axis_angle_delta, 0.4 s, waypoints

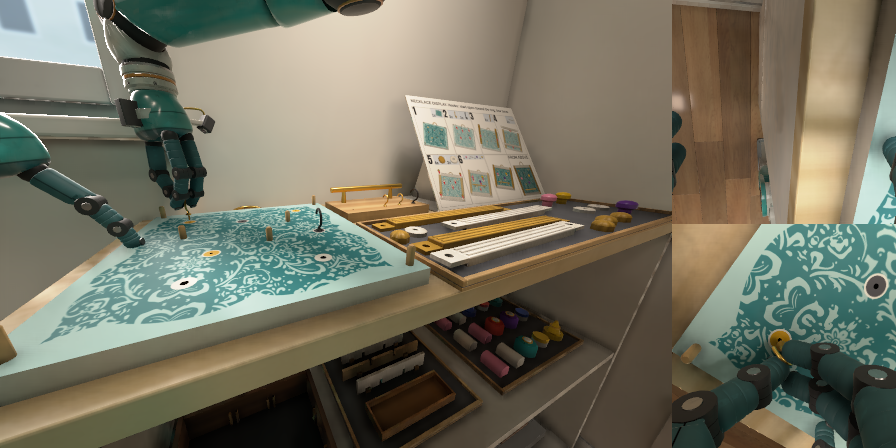R 593 54 859, -6 -5 -100, -72 -69 8, 0, tips 0 -5 145, 12 7 147, -12 5 146. L 504 167 817, 2 -16 -99, 1 -99 16, 126, tips 0 75 145, 12 -74 147, -12 -74 147. Base. Head -23 17. Camera 176 -36 924, 88 -37 -29, -39 -92 0

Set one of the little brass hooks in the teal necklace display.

right position: 0.2 0.0 -0.5; rotation: -0.94 0.35 -0.01 0.5; thumb: 0.0 0.2 -0.1; index: 0.0 -0.2 -0.1; middle: 0.0 -0.1 0.0
left position: -0.1 0.2 -1.5; rotation: 0.97 0.23 0.09 4.0; gripper: 11.7; thumb: 0.0 -1.4 0.4
base: 0.0 0.0 0.0
head: 0.1 0.0
